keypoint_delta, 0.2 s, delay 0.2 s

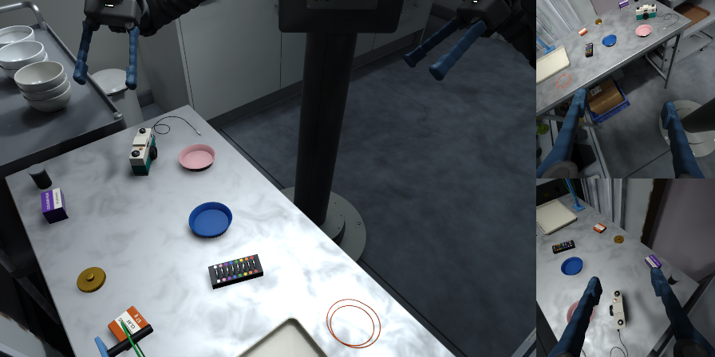R -325 411 682, -8 65 -76, -99 -11 1, 84. L 317 398 713, -69 67 -26, -3 34 94, 124. Camera 1493, 0 71 70, 100 0 0

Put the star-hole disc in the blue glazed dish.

R560515444437500502524512517 L500500500
